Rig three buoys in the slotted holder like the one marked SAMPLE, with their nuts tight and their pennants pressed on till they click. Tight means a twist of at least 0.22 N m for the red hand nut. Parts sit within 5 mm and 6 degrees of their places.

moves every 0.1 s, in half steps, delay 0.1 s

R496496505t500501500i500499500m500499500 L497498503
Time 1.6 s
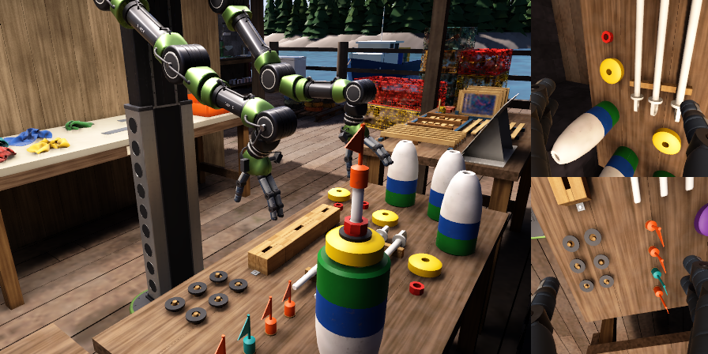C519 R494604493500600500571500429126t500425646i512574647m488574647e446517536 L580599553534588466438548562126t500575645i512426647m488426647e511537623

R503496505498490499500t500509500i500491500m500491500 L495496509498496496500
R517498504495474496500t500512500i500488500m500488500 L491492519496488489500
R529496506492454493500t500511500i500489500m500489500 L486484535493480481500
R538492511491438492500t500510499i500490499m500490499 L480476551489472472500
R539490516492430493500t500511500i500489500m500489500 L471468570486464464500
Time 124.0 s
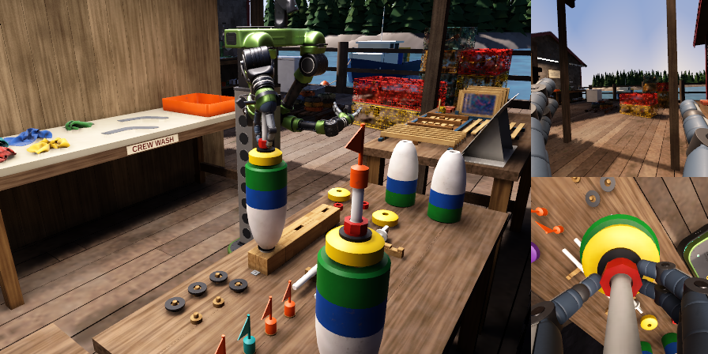C519 R500573541500600500452499588037t500473645i512527646m488526646e493566626 L617601831521462590598512482126t500575645i512426647m488426647e520615837

R500498503498364499500t500497500
R502498504500368497500m500502500
R502496504500378497500t500502500i500497500m500497500
R502494504500416497500t500510500i500489500m500490500
R500494506498464499500t500503500i500497500m500498500
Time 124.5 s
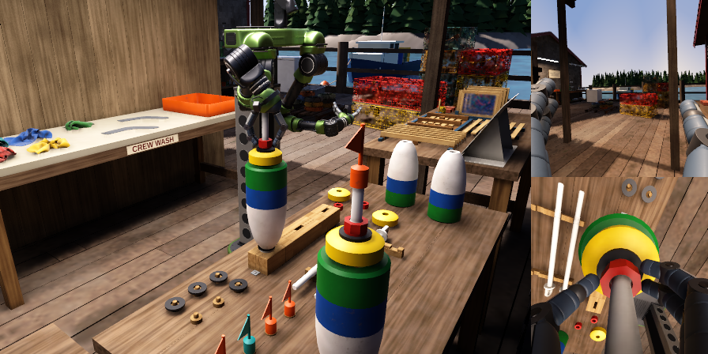C519 R500574541499600500400499507041t500471645i512529646m488528646e488546623 L617601831521462590598512482126t500575645i512426647m488426647e520616837

R499498504500526500500t500507498i500494499m500495499
R499500502500572500500t500512496i500492497m500491497
R499498502500604500500t500513496i500491497m500489497
R500498503500624500500t500513496i500490497m500487497
R500498503497634500500
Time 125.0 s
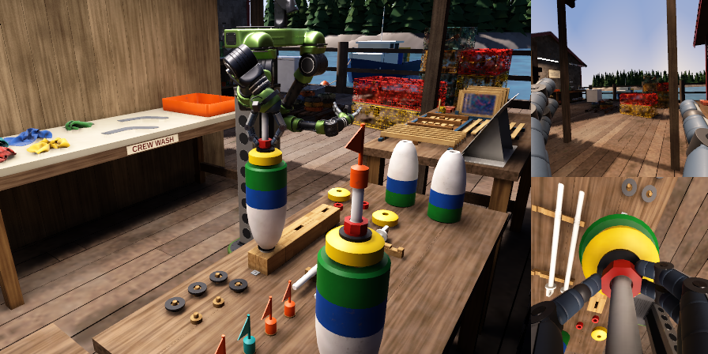C519 R500574541499600501409499542032t500476644i512524646m488526646e490560625 L617601831521462590598512482126t500575645i512426647m488426647e520616837

R500498503497638500500
R502496504497616500500t500507498i500495499m500493498
R500496503498570499500t500501500i500499500m500499500
R500496503500506500500t500499500i500502500m500502500
R499498504502438501500t500498500i500503500m500503500
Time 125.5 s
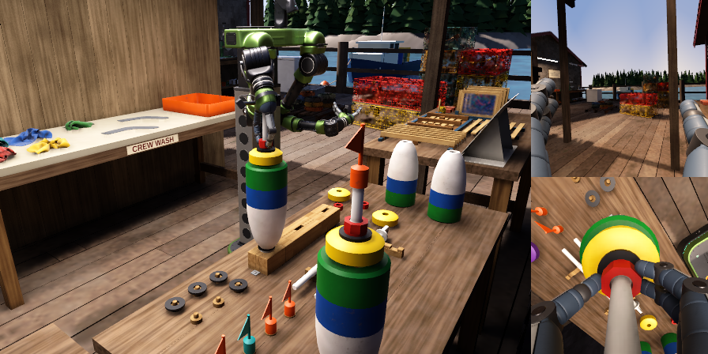C519 R500574541500600500470500595034t500475645i512524646m488526646e495569627 L617601831521462590598512482126t500575645i512426647m488426647e520616837

R499498504502390501500t500497500i500504500m500504500
R502498504500366500500t500497500
R502496504498364499500t500497500
R502496504500370497500i500502500
R502496504500384497500t500504501i500496500m500495500
